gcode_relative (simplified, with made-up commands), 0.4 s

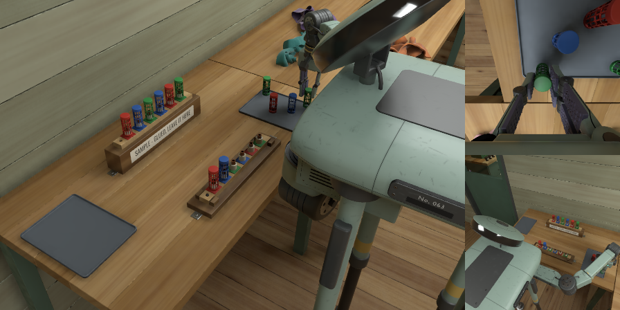R 476 -542 69, 0 0 -100, 100 0 0, 25. Base. Camera -26 730 882, 41 -65 -63, -84 -54 1

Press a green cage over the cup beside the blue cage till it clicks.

G91 G1 X0.9 Y26.6 Z64.0 A0.0 B0.0 C0.0 S16.0
